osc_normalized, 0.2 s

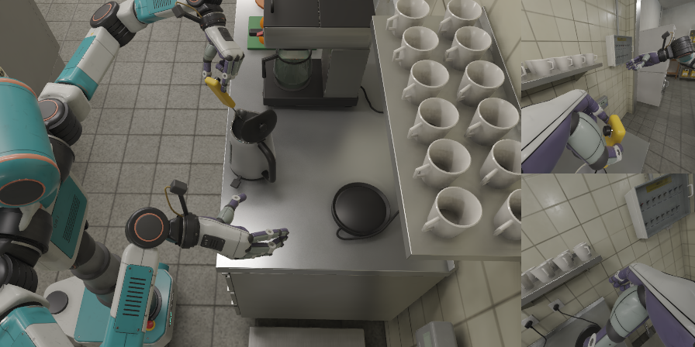R 545 -74 463, 60 65 -45, 74 -67 1, 93, tips 15 -10 122, 21 103 119, 4 105 123, -13 105 119, -28 101 98. L 428 297 427, -22 -55 -81, -80 58 -18, 18, tips 14 -17 122, 15 -68 123, 6 -33 75, -8 -29 68, -17 -31 61. Camera 563 -416 1215, -3 50 -86, 100 2 -2

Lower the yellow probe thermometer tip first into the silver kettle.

[0.000, 0.000, 0.000, 0.000, 0.000, 0.000, -1.00, 0.000, 0.000, 0.000, 0.000, 0.000, 0.000, 0.000, 0.000, 0.000, 0.000, 0.000, 0.000, 0.000, 0.000, 0.000, -0.003, 0.010, 0.004, -0.010, 0.001, -0.043, 0.93, 0.000, 0.000, 0.000, 0.000, 0.000, 0.000, 0.000, 0.000, 0.000, 0.000, 0.000, 0.000, 0.000, 0.000, 0.000]
